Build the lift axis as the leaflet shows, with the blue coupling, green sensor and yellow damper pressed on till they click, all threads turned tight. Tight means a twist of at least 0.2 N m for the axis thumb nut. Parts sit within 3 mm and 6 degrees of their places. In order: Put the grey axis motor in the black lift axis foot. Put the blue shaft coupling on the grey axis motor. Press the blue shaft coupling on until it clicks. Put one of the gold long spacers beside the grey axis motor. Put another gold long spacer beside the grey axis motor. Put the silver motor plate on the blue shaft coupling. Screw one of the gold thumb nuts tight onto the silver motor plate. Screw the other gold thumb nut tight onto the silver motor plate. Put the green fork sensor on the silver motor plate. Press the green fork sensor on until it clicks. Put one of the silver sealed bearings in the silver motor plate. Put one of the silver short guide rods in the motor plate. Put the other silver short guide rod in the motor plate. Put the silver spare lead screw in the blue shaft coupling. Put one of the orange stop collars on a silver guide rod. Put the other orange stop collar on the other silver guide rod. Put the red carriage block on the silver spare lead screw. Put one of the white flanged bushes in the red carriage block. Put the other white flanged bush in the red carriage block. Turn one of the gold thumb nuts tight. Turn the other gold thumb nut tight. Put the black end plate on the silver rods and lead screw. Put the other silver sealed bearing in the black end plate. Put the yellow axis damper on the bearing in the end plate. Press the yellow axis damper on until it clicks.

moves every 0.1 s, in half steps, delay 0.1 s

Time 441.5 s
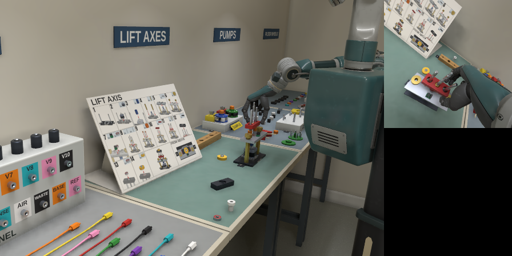C516 R566588603499600491412504546038t515520625i523573625m507573625r490540565l478539558e670531605

R499476496
R499444496
R500414498
R500396498
R494406499t500502500i500499500m500498500
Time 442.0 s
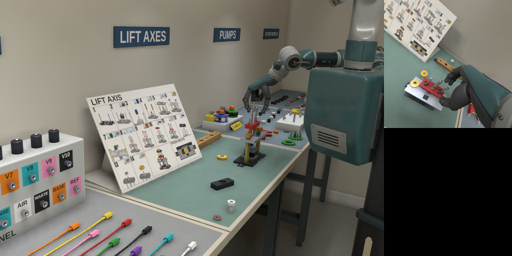C516 R566575603499600492411503546038t515520625i523573625m507573625r490540566l478539559e671527605

R467456518500504500500t500505499l501500500
R440514541498508500500t500502500e446494515
R423550554499512502500t500506499i500499500m500498499
R423558554499516502500t501512497i500495499m500495498r500500497l500500498
R425558549499518504500t500499500i500500501m500500501r500501500l500500501
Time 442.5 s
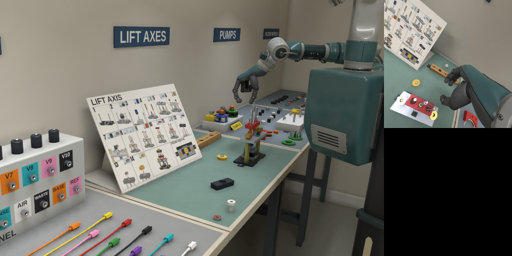C516 R554572612498600491414503551031t515525624i523571625m507571625r490540566l479539559e661523607

R425558549499518504500m500502501l500500501
R425558549499516504500t499492502r500500501
R424560551499516504500
R424560551499516504500e420528503
R424560550499518506500
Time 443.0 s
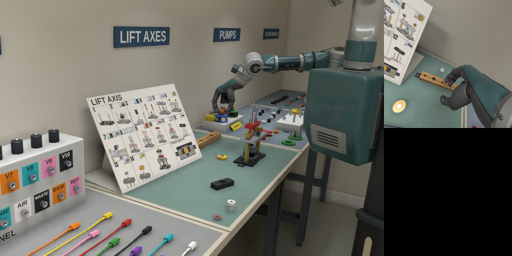C516 R534587626494599489422502563034t515523624i523572626m507571625r490540566l479539560e642530610

R425558549499518506500
R425560549499518504500
R424560550499516504500
R425558547501516504500
R440548539501510504500
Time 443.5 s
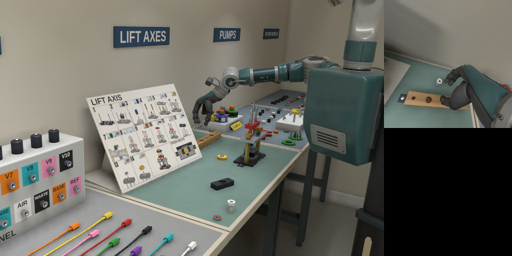C516 R513603640489599488433501574034t515522625i523572626m507572625r490540566l479539560e615542607

R458534529
R479518515
R492506502502502501500
hold
hold
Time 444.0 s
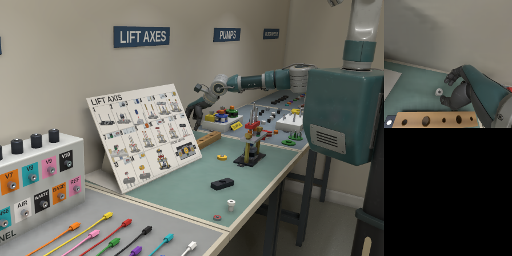C516 R507608644487599489435500576034t515522625i523572626m507572625r490540566l479539560e607546604

R499516494
R496532493
R494540491
R494534493
R499526494
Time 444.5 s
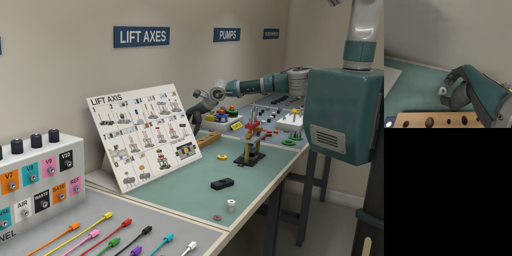C516 R506614644487599489435500576034t515522625i523572626m507572625r490540566l479539560e606549603

R501516496
R499506496
hold
hold
Rt500504500i500495500m500497500
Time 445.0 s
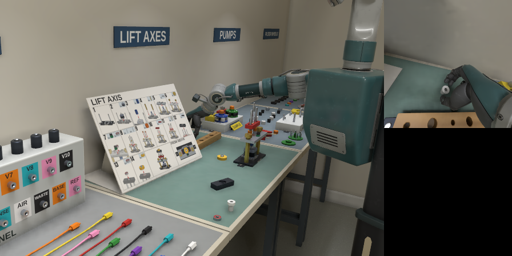C516 R506618643487599489435500576034t515522625i523572626m507572625r490540566l479539560e605551602

Rt500507500i500493500m500495500
Ri500493499
Rt500505500i500493499m500495500
Rt500504500i500494500m500495500
Rt500504500m500495500
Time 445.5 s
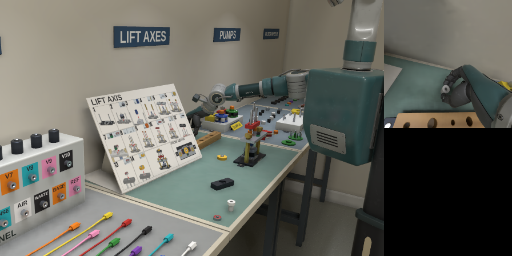C516 R506618643487599489435500576020t515529625i523563625m507565625r490540566l479539560e605551602

Rt500499500i500501500m500495500
Rm500495500
Rm500495500
Rt500508498i500495499m500500499
R501498496t501512497i500494499m500500499r500500497l500500498
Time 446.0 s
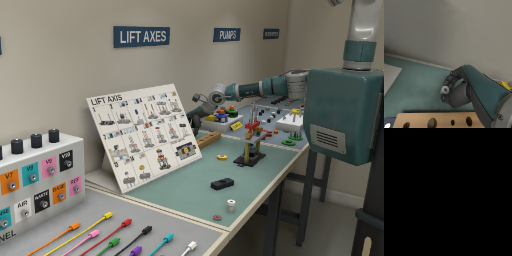C516 R506617643487599489435500576018t515528625i524563625m507559626r490540566l479539560e605551602

Rt500510498
Rm499497499r500500497l501500497
Rt501508498i499494498m499496498r500500497l501501497
Rr500500497
Rt502509498r500500497l500500498
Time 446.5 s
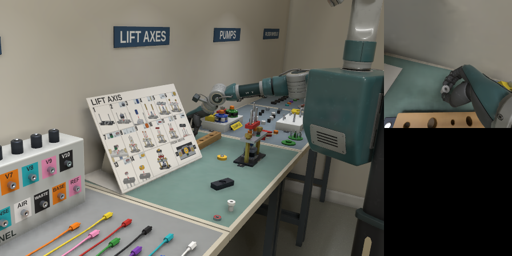C516 R506617643487599489435500576015t514531624i524561626m506561625r490540562l479540556e605551602

Rr500500497l500500498
Rl500500498
R501492496r500501498l500501498
R502480493500504500500
R510454483500524500500t502508498m500498500l500501499
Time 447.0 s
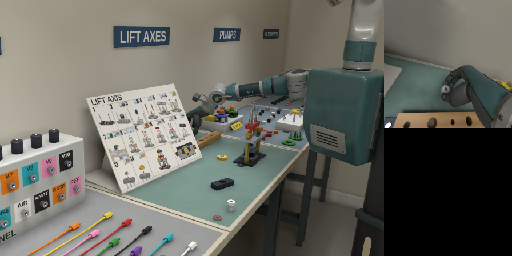C516 R506616643487599489436500577014t514531624i524561625m506560625r491541558l479541553e605550603

R519432469500548500500r499502499e519450510
R532424453500562500500e516438508
R539430441500566500500t502509498i498494499m500497499e507440502
R544436436501568498500i498493498m500497498l500500499e499448496
R546444433500568498500r500501499e487456491
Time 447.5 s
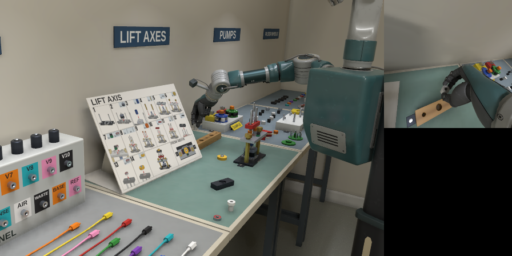C516 R513600634482598496475499597015t515531625i524562626m506560625r490542557l478541552e610538605

R547446431500568498500l500501499e483462488
R549446430499568496500
R551446432499568496500
R554446433500566498500
R557448437500566498500e484466483
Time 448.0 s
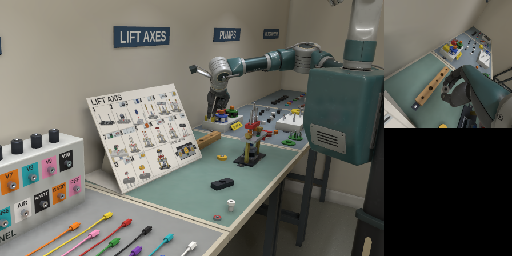C516 R525586618483598507535499594015t515531625i524561626m506560624r490543556l478542551e607527602

R559448438498568499500e482444476
R561450440497568497500e486426468
R564450441497568497500e491418463
R567452445497568497500m500499500e499418461
R568452448500568498500e507420461
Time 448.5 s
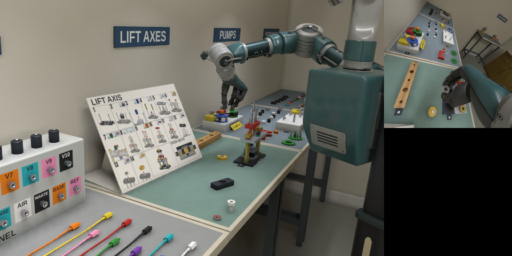C516 R541574604489598515581500559015t515531625i524561626m506560624r490543556l478542551e604512596

R570454448500568498500e514428466
R569458446498566499500e522440470
R557474455496556499500e521464485
R541492467498542499500
R522502480498524499500
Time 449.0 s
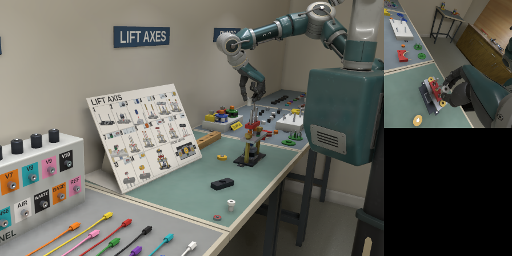C516 R558564593498598518600500508015t515531625i524561626m506560625r490543556l478542551e609495588

hold
Rt501507498i499495499r500499501l501499501
hold
Rr500499502
Ri499494498m500499500l500500501
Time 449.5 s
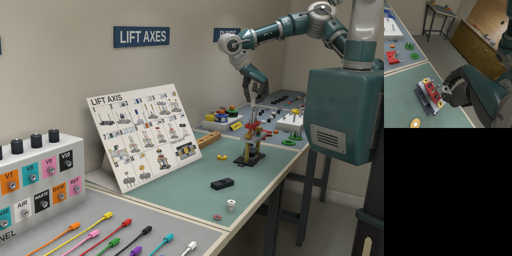C516 R560565591500598518600500501015t515531625i524562626m506560625r490542557l478541552e610494588

hold
hold
hold
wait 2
R497506495502500500500
R494512493
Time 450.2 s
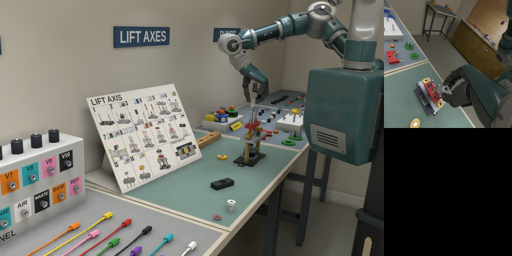C516 R560565591500598517600500502015t514531624i523561626m506561625r490542558l478541553e610495588

R497516495501500498500
R499514496
R499512496
R499508496
hold
